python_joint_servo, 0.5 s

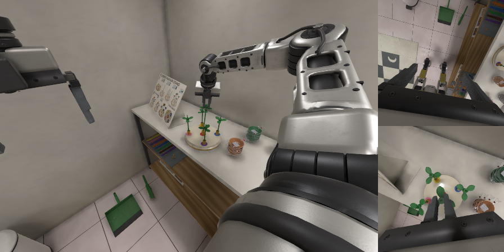R joints -30 117 16 85 -83 67 64, 459 -547 222, 19 -28 -94, -82 -57 0, 15. L joints 125 9 -95 79 124 -97 71, 403 -14 370, 0 0 -100, 0 -100 0, 110. Torso joints 411. Base. Head -45 35. Camera 102 -62 501, 58 -58 -57, -71 -71 0
right.servo_j([-0.523, 2.042, 0.282, 1.485, -1.452, 1.171, 1.120])
right.gripper.move(0.015)
left.servo_j([2.182, 0.158, -1.660, 1.385, 2.162, -1.692, 1.238])
left.gripper.move(0.110)
torso.move(0.411)
base.move(0.000, 0.000, 0.000)
head.move(-0.785, 0.609)

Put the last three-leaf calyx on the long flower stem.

right.servo_j([-0.552, 2.047, 0.280, 1.505, -1.462, 1.138, 1.153])
right.gripper.move(0.000)
